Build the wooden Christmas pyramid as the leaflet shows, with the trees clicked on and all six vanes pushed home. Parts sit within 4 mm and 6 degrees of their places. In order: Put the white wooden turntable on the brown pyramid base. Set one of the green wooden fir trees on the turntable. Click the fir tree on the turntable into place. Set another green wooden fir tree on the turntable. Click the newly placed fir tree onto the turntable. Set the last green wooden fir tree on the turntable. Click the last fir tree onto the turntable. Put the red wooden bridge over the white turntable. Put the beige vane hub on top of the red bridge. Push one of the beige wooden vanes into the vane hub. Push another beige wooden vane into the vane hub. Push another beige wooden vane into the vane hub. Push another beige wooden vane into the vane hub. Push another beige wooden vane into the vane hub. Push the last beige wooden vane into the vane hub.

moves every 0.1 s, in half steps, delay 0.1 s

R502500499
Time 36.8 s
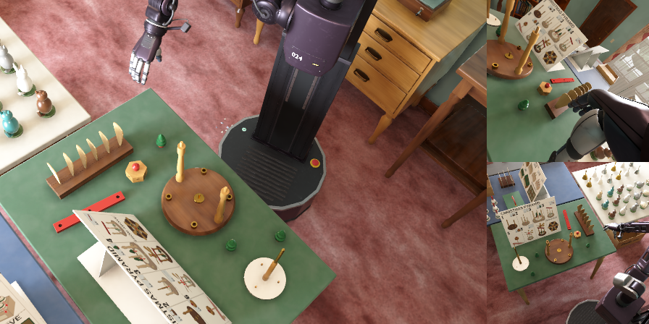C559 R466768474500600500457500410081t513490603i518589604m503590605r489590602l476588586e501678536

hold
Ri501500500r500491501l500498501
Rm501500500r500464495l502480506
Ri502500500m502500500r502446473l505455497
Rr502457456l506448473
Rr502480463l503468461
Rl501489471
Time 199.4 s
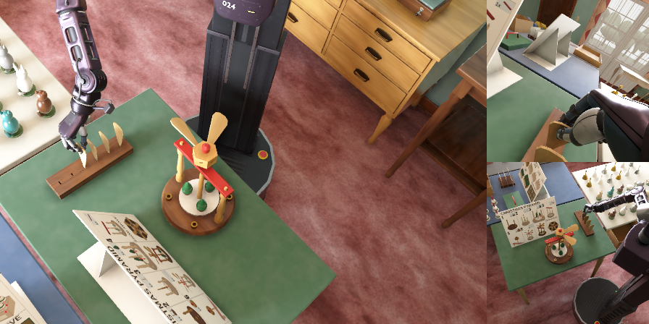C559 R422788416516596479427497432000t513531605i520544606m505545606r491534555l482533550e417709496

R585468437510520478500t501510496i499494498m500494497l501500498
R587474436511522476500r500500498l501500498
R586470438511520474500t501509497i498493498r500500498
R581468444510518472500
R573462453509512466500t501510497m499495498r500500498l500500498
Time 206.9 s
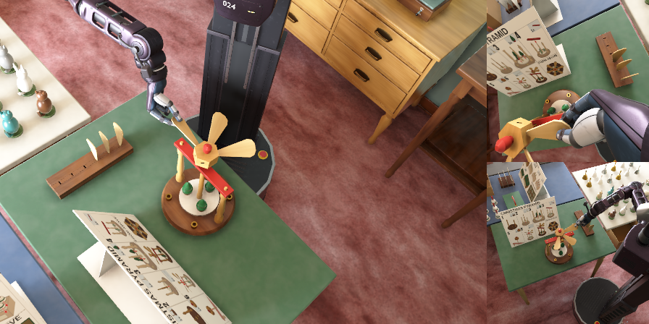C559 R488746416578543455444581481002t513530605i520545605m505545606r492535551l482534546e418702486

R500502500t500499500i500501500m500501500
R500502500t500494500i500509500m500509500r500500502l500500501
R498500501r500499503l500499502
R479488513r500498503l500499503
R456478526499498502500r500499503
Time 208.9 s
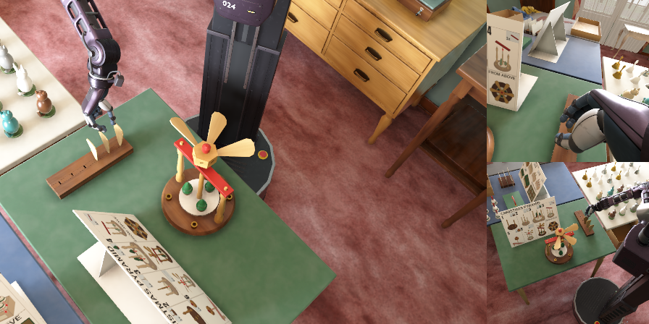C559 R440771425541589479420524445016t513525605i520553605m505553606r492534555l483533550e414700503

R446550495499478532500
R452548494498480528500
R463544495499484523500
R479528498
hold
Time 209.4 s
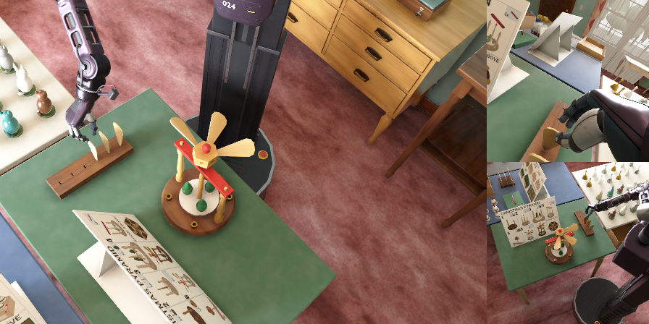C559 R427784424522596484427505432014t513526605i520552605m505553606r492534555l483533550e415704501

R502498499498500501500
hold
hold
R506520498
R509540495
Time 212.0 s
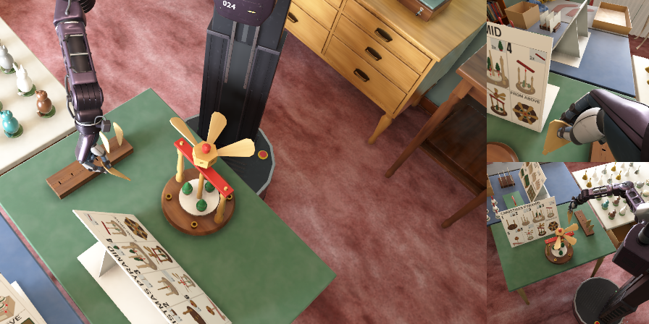C559 R446769391558580488430543443000t513533605i521544606m506545606r492534550l483533546e423702474

R550452479504500459500
R551452489502498460500
R551452495502496460500
R550454499502494460500t502512496r499501499l500501499
R549456502502494458500
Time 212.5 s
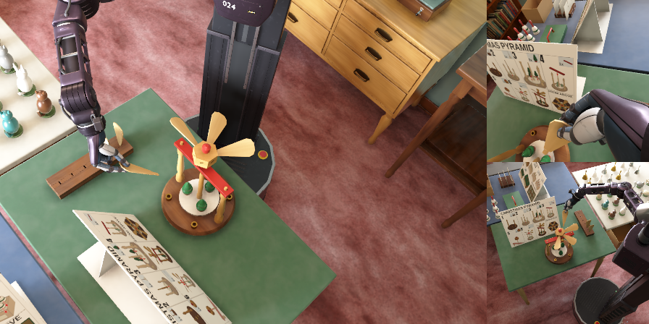C559 R459756387583555492451566444000t513533605i521544606m506545606r492533548l482533544e426703471

R549456504500496458500
R549456504502496460500
R547460504502494464500
R543466504501494468500r500501499l500501500
R528478502500498479500
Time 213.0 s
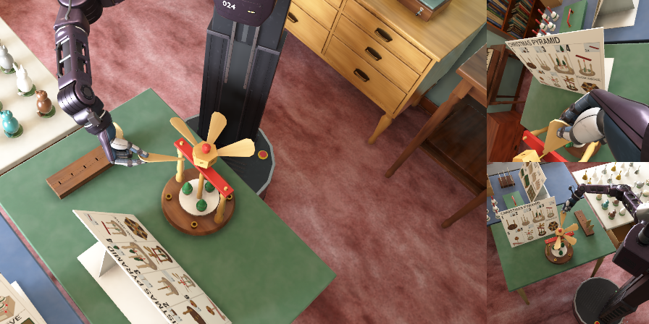C559 R471745388597524496478579443000t513533605i521544606m506544606r491534548l482534543e427707470

hold
R503498503
hold
hold
R504500501
R507502502498500501500
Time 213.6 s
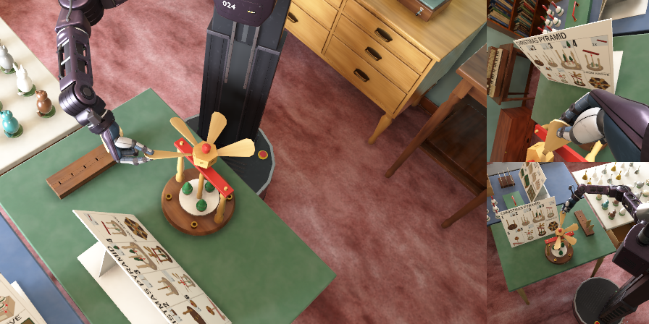C559 R473743388598518497483581443000t513533605i521544606m506544606r492535547l482535543e427708470

R507502504
R509502503
R509502503
R511502503
R511500503
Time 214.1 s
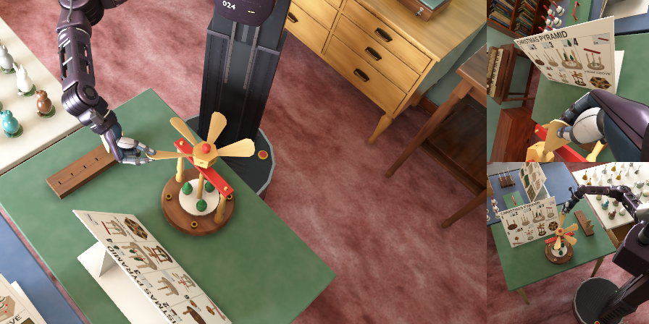C559 R475744388598518496483580442000t513533605i521544606m506544606r492535547l482535543e427709471

R509500503
R507500504
hold
hold
hold
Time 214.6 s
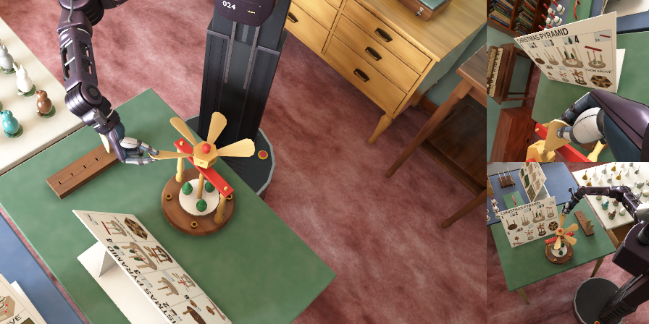C559 R476744389598518496483580443000t513533605i521544606m506544606r492535547l482535543e427709471

R507500502t502510496i498495498r500501500
R511500503t502509497r500501501
R516502504i499496498m499495497l500500501e499494498
R518502505t501508497r500500501l500499501
R516502506t501508498m499496498r500499501
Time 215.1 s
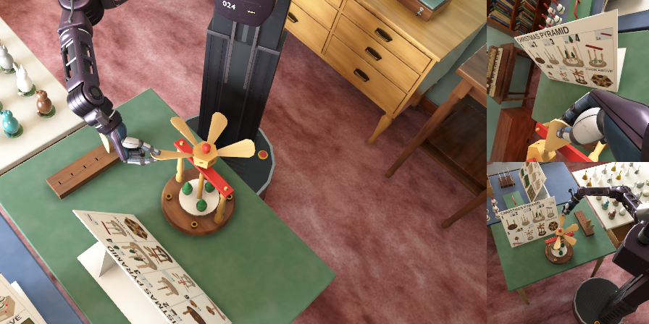C559 R478744389598518496483580443000t514533605i520545606m506544606r492536548l482535543e427709471

R512502507501500502500i499496499r500499502l501499501
R506500513502504506500
R503498524501510510500m500496498
R501496537502518514500l500500501
R502496548505522515500
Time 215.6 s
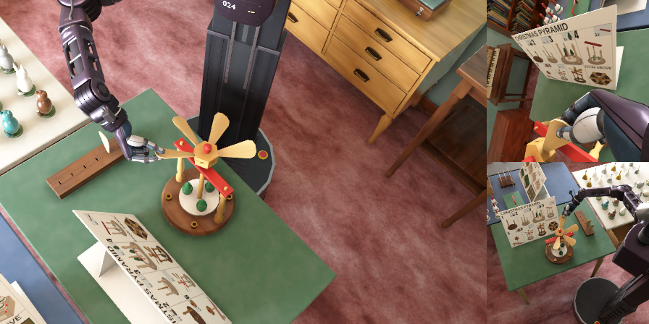C559 R479745391597522493479580444000t514533605i521545606m505544606r492535550l482534545e425707473

R507496552509522516500r500500501
R511496551511522515500
R515496550511524515500t500507498
R518496547511524515500
R522496546512524513500
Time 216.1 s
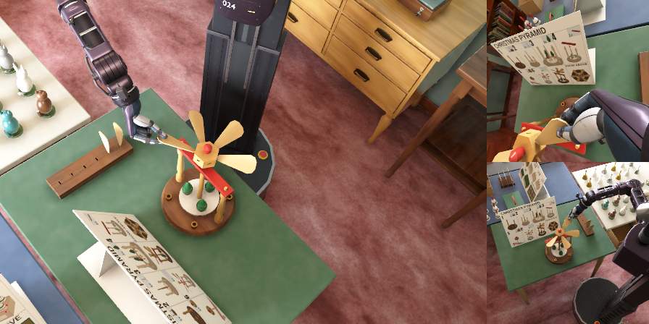C559 R480745403591535477458579455000t514533605i521545606m505544606r492535551l482534546e419698482

R526498544514524512500e497484503
R529498541516524512500e500486494
R530498537517522509500e504492486
R530498531514520506500e509496481
R526498523512516505500
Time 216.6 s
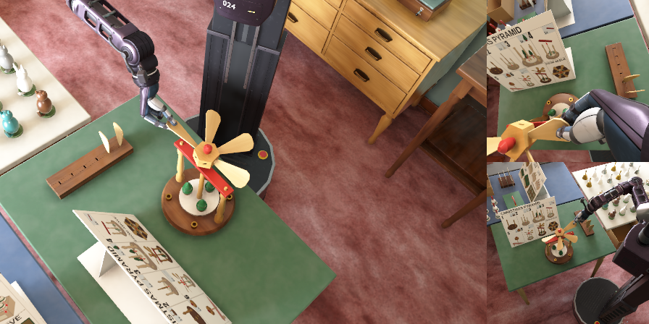C559 R485744413580548464442578475000t514533605i521545606m505544606r492535551l482534546e418694482

R517498514
hold
hold
hold
R502502499t500504499i499498499m500498499
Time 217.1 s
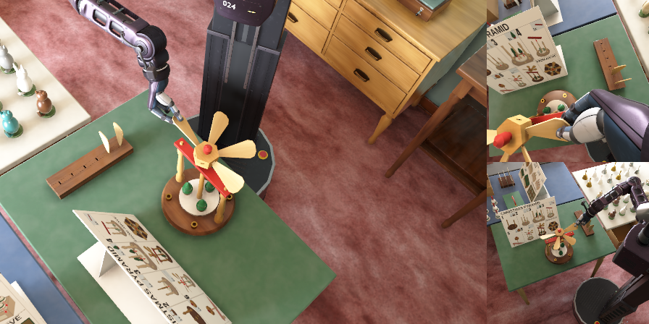C559 R488744416576551461439578483000t514533605i520545606m505544606r492535551l482534546e419694480

Rt500501500i500499500m500499500
R502502499t500498500i500502500m500502500
R500502500t500499500i500501500m500501500
Rt500498500i500503500m500503500
R500502500t500500499i500501500m500501500
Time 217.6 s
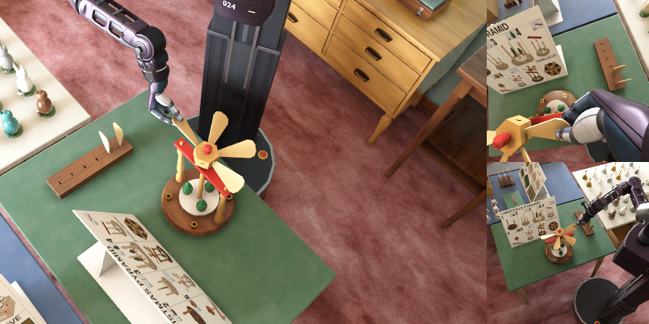C559 R488745416577551461439578483002t514531606i520546606m505546606r492535551l482534546e419694480

Rt500491499i500509499m500510499r500500501l500500501
R497500503t499493499m500508499r500499502
R477486513r500498503l500500502
R453474525501500504500i500502500r500499503
R435484534498494515500t499500500
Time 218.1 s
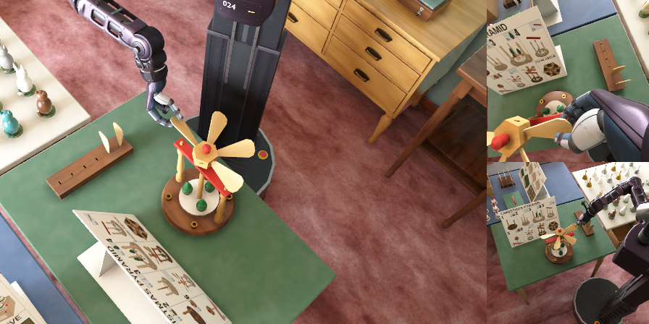C559 R486744417577551461439578483018t513524605i520554605m506554605r492534553l482534547e418694482

R427506537497486526500t499501500m500499500l500500501
R435528532497480532500r500500501l500500501
R442542524496480535500t500502500l501499502
R448550520496480537500t500501500i500499500
R449552518496478537500t500501500i499500500m500499500
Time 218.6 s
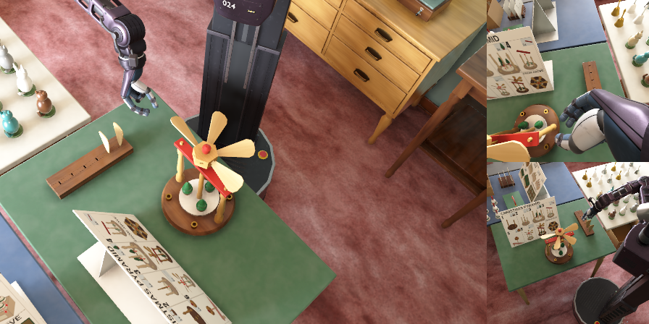C559 R469747425569565468427563474017t512525605i520554605m505554605r492533555l482534549e414692496

R449552518496478537500i500499500
R448554516494478535500i500499500e499506517
R447556512496478535500
R446554508495476533500
R445558506496474535500
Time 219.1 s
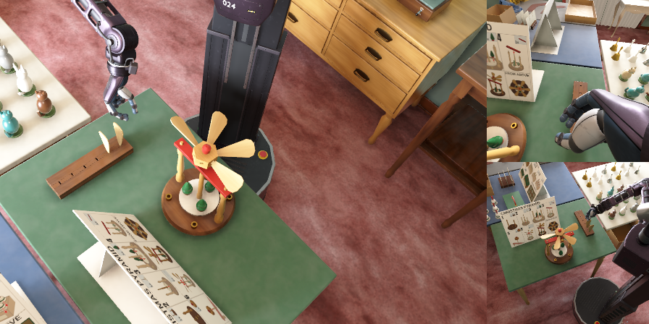C559 R455761429551583477418538457015t513525605i520553605m505553605r492533555l482533550e413694500

R445558506495474533500
R444560507495476533500
R445558504497476532500
R453556504496478528500
R463550501497482524500
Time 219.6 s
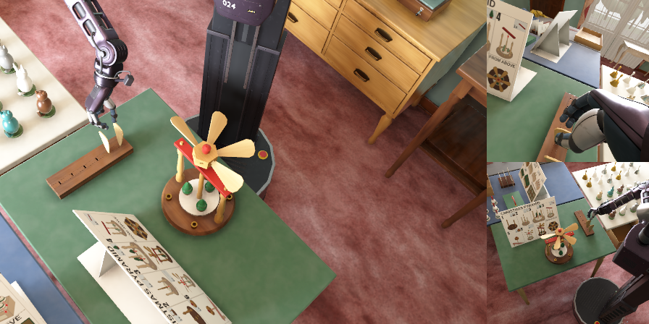C559 R439777431530594483423513438015t513525605i520553605m505553605r492533555l482533550e414699503

R480532502498490513500
hold
hold
hold
hold
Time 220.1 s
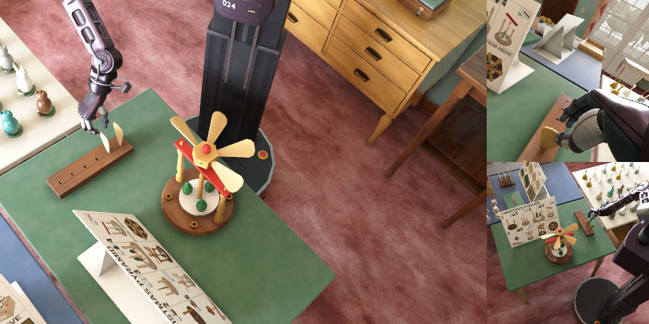C559 R434784431521596484428504431015t513525605i520553605m505553605r492533555l482533550e414702502

hold
R499498498
hold
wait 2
R506520498
R509540495
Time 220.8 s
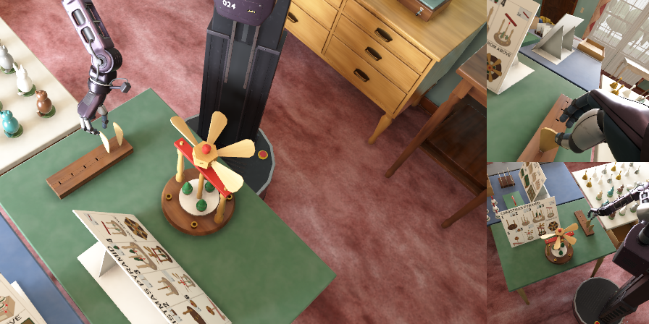C559 R434784431521596484428504431015t513525605i520553605m505553605r492533555l482533550e414702502

R511546495e508522472
R509536495
R506520498
hold
hold
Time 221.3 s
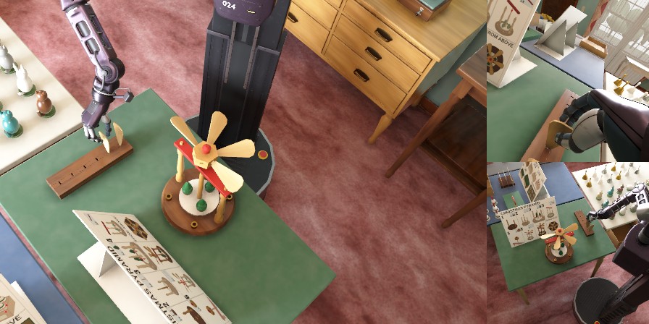C559 R435793430521596484428505431015t513525605i520553605m505553605r492533555l482533550e416706497

Rt500505500i500496500m500495500
R502500499
Rt500506500i500495500m500495500
Rt500505500i500495500m500495500
Rt500505500i500495500m500495500
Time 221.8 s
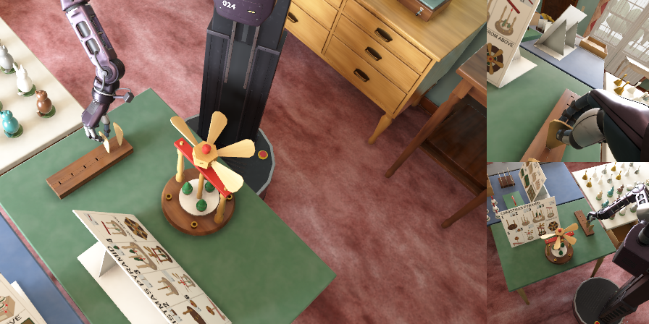C559 R435793430521596484428504431005t513531605i520549605m505548605r492533555l482533550e416706497

Rt500505500i500495500m500495500
Rt500503499i499499500m500499499
Rt501508497i499498499m499497498r500501499l500500499
R502494499t501511495i499497498m499496497r500500497l500500498
R501472498t501510496i499496498
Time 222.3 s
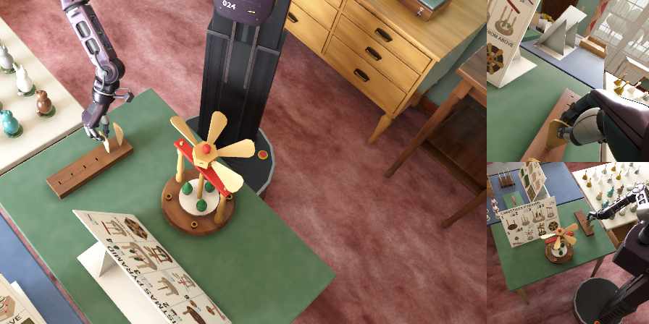C559 R435793430521596484428504431000t513533605i520546606m505545606r492534555l482533549e416706497

R506444492i499495498m500494498l501500498
R518426469502506493500r500500498l501500498
R533422444504510486500r500500498
R545426428505514482500e507468446
R548428423505514482500r500500498l500500498
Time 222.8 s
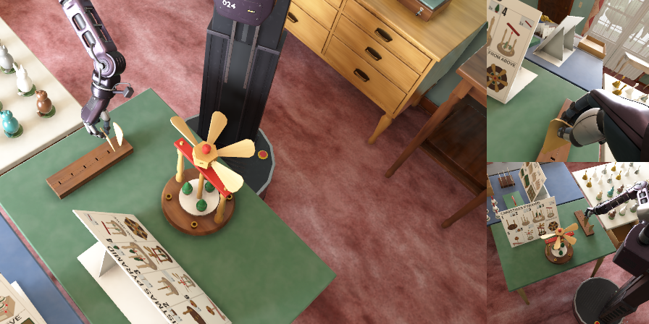C559 R439778422526595484425510435000t513534604i520545605m506545606r492533551l483533546e415701496

R546428423505514482500
R546428423507514481500
R547430427506514479500m499495497r500501498l500501499
R549430429505514475500
R548432431505510469500
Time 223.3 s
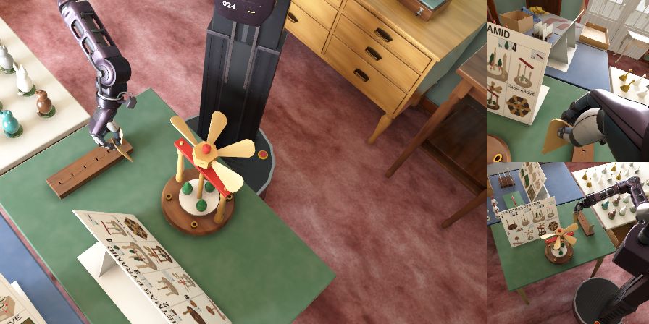C559 R451760403541590485420527446000t513534604i520545605m505544606r492534549l482534544e419694480

R546440438506508465500
R541452450505504463500r499501499l500501499
R537462464503502461500e512492478
R532472474503498461500e507502489
R528478483501496462500e503514497
